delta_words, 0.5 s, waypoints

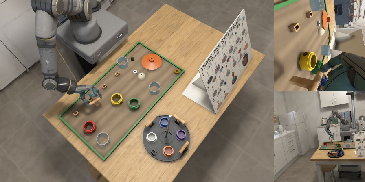R -261 903 437, 36 79 -49, 82 -2 57, 37, tips 13 5 104, 13 73 105, 5 37 54. Base. Camera 1001, -6 88 47, 100 7 0

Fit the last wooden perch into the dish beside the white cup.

R right 77 near 73 tipaway 4 cw 23 close 15t501509500i500492500m500501499 B500500500
